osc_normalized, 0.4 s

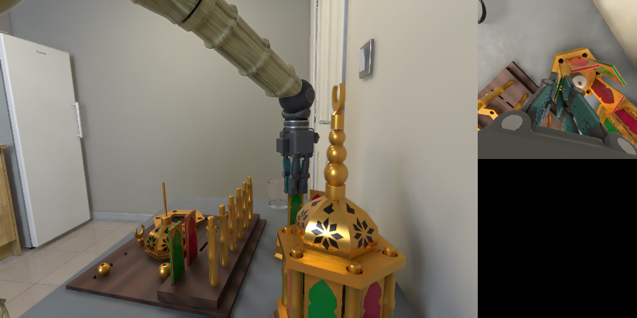R 951 -102 153, 0 0 -100, 6 -100 0, 10. Base. Camera 637 -674 334, 27 95 -16, 96 -28 -3

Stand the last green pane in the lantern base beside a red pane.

[-0.310, -0.110, 0.288, -0.001, 0.009, 0.166, 0.75, 0.000, 0.000, 0.000]
